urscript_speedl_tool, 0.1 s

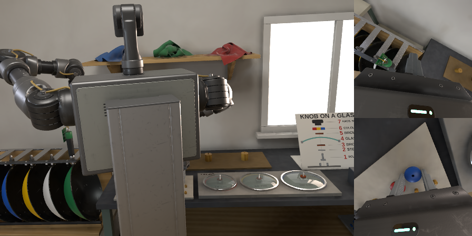R -26 674 1332, 0 100 0, 92 0 -38, 42. L -473 329 1420, -18 71 68, 97 0 25, 0. Base. Camera 1497, -1 26 97, 100 5 0

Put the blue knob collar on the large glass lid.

speedl(in_tool([-0.001, -0.001, -0.050, 0.00, 0.00, 0.00]), a=5) # right
rq_move(165) # right
speedl(in_tool([0.000, 0.000, 0.000, 0.00, 0.00, 0.00]), a=5) # left
rq_move(254) # left
set_base([0.000, 0.000, 0.00])
